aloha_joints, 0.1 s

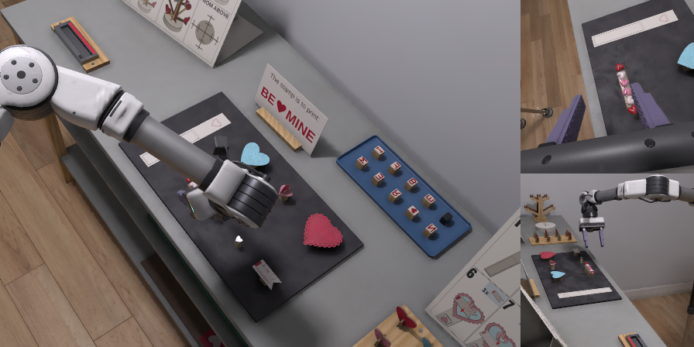R joints -10 106 114 82 92 106 -147, 784 -118 137, 9 67 -74, 99 -14 -1, 60. Torso joints 629. Base. Camera 420 -573 1040, 43 37 -82, 74 -66 9
[-0.178, 1.849, 1.982, 1.437, 1.605, 1.854, -2.573, 0.55, 0.629, 0.000, 0.000, 0.000]

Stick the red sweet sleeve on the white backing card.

[-0.148, 1.823, 2.032, 1.352, 1.595, 1.857, -2.583, 0.55, 0.629, 0.000, 0.000, 0.000]
